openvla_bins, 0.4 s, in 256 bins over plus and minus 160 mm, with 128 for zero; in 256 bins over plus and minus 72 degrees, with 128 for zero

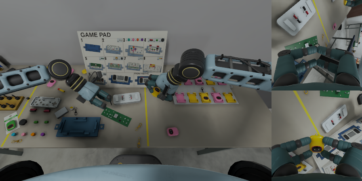R 88 8 529, -34 38 86, -82 -57 -7, 23, tips 19 -19 107, 19 20 107, -19 18 107, -19 -18 107. L -112 65 495, 67 61 44, 56 -2 -83, 0, tips 19 6 109, 19 -7 108, -19 -6 109, -19 6 109. Base. Head 0 56. Camera 1319, 0 -56 -83

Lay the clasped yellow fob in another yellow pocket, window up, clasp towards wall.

93 129 127 142 106 140 18 128 128 128 128 127 127 128 128 128 128 129 128 163 133 127 129 129 128 0 128 128 128 128 128 128 128 128 128 128 128 128 128 128 128 128 128
